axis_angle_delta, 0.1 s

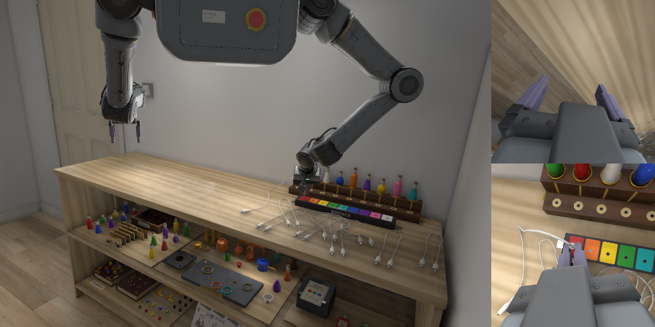R 199 -350 69, 53 -23 -82, -39 -92 0, 9. L 544 347 206, 0 0 -100, 0 -100 0, 94. Base. Camera -800 120 479, 94 -22 -28, -21 -98 3

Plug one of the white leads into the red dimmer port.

right position: 0.1 0.1 -0.5; rotation: 0.91 -0.42 0.01 0.1; gripper: 0.0
left position: 0.0 0.0 0.0
base: 0.0 0.0 0.0
